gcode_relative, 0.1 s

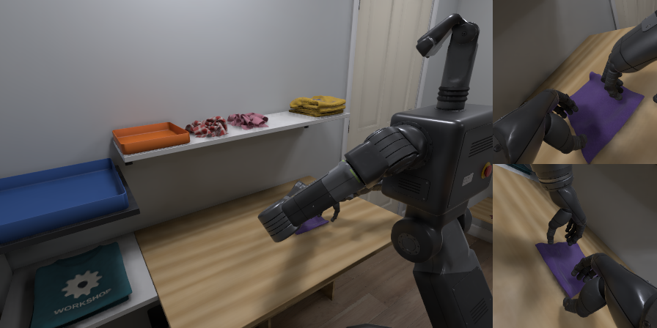R 382 9 827, 8 13 -99, 90 41 13, 44, tips 15 17 124, 21 76 125, 4 76 126, -13 77 122, -28 79 109. L 443 121 832, 4 -9 -99, -92 38 -7, 48, tips 15 -15 124, 21 -77 125, 4 -79 125, -13 -78 122, -27 -79 109. Base. Camera -360 841 1493, 81 -47 -35, -52 -85 -5

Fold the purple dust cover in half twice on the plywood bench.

T1 G91 G1 X0.0 Y0.0 Z0.0 A0.0 B0.0 C0.0 S44.2
T2 G91 G1 X-8.1 Y0.6 Z1.0 A-0.3 B-0.5 C-0.9 S41.7
T2 M100 (thumb) 0.0 -7.8 0.0
T2 M100 (index) 0.0 4.8 -0.9
T2 M100 (middle) 0.0 2.2 -1.0
